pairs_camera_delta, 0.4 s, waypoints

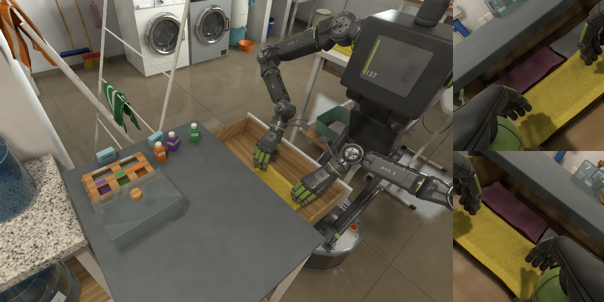R 174 51 1013, 2 80 60, -65 46 -60, 58, tips 15 10 124, 21 83 125, 4 83 126, -12 84 121, -28 86 110. L 278 151 919, -17 64 75, 87 -27 42, 59, tips 15 -10 124, 21 -84 125, 4 -84 126, -13 -83 122, -28 -86 109. Base. Camera 1495, 6 -72 -70

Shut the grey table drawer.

R: position x=-1 y=-9 z=-9 rotation rx=+0.0 ry=+0.0 rz=+0.0 grip=-22 thumb thumb_x=+0 thumb_y=+13 thumb_z=+0 index index_x=+0 index_y=-12 index_z=+0 middle middle_x=+0 middle_y=-12 middle_z=-1 ring ring_x=+0 ring_y=-12 ring_z=+0 little little_x=+0 little_y=-11 little_z=+0 | L: position x=+1 y=-9 z=-10 rotation rx=-0.2 ry=-0.3 rz=+0.3 grip=+1 thumb thumb_x=+0 thumb_y=+0 thumb_z=+0 index index_x=+0 index_y=-1 index_z=+0 middle middle_x=+0 middle_y=+0 middle_z=+0 ring ring_x=+0 ring_y=+0 ring_z=+0 little little_x=+0 little_y=+0 little_z=+0 | base forward=+0 left=+0 turn_left=+0.0
